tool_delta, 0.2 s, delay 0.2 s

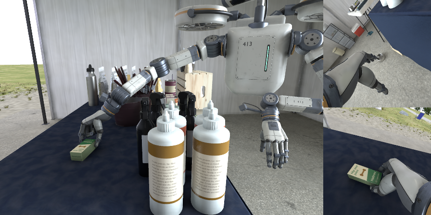R -284 315 680, -7 93 -37, -98 0 18, 24, tips 15 19 124, 15 73 125, 6 44 64, -10 41 57, -22 41 52. L 400 367 660, 0 100 0, 22 0 98, 96, tips 15 12 123, 21 -106 124, 4 -106 125, -13 -107 122, -28 -104 102. Camera 1079, 0 25 97, 100 1 0

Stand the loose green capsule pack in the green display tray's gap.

R474503489508500480486t501509499i501492499m500501499r499503498l500501499 L500500500
